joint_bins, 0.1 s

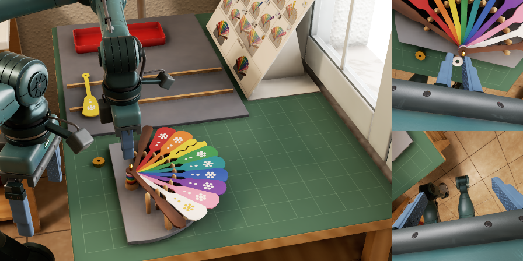R joints 108 45 -88 115 -72 98 -109, 386 -158 197, 0 0 -100, 0 -100 0, 110. L joints 98 32 -96 102 96 -89 92, 444 111 98, 0 4 -100, 38 -93 -4, 17. Torso joints 246. Base. Camera 715 -800 808, -12 81 -58, 99 15 0

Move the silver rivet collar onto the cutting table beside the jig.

128 128 128 128 128 128 128 255 128 140 128 142 127 129 130 0 128 128 128 128
